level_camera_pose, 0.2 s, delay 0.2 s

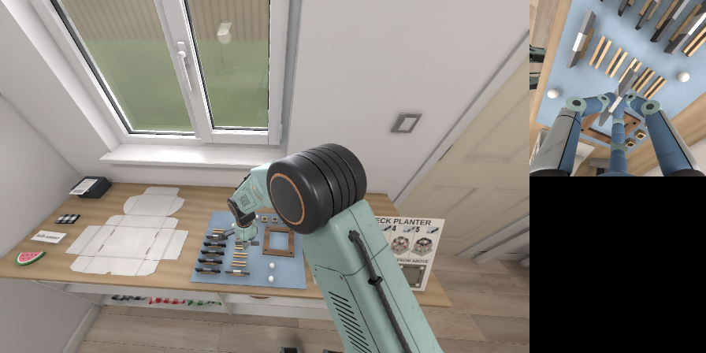R -73 694 347, -1 100 1, 1 -1 100, 0, tips 0 -12 145, 4 4 145, -5 4 145. Base. Camera 790, 0 69 73, 100 0 0
R482673337499600501501499600000t500500500i500500500m500500500 B500500500

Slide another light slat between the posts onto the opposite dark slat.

R501663348499600501493499600050t500534473i463477452m539477455
